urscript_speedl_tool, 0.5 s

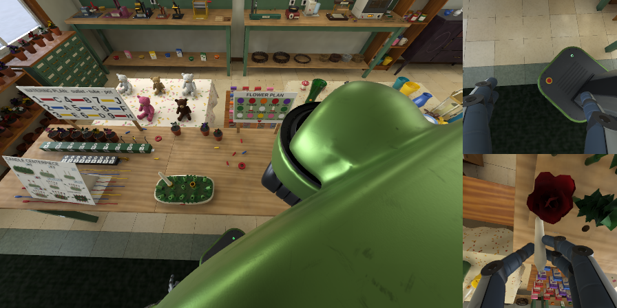R 558 817 603, -5 98 19, -97 0 -26, 7, tips 0 -15 145, 12 12 147, -12 7 146. L -263 1106 -152, 5 89 45, 98 3 -17, 126, tips 0 75 145, 12 -74 147, -12 -74 147. Base. Head -42 57. Camera 1811, 0 85 53, 100 0 0

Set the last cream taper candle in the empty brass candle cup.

speedl(in_tool([-0.028, 0.024, -0.107, -0.02, -0.02, -0.03]), a=5) # right
rq_move(255) # right
set_thumb([0.000, 0.002, -0.001]) # right
set_index([0.000, -0.006, -0.002]) # right
set_middle([0.000, -0.001, -0.002]) # right
speedl(in_tool([0.000, 0.000, 0.000, 0.00, 0.00, 0.00]), a=5) # left
rq_move(0) # left
set_thumb([0.000, 0.000, 0.000]) # left
set_index([0.000, 0.000, 0.000]) # left
set_middle([0.000, 0.000, 0.000]) # left
set_base([0.000, 0.000, 0.000])
set_head([0.00, 0.00])
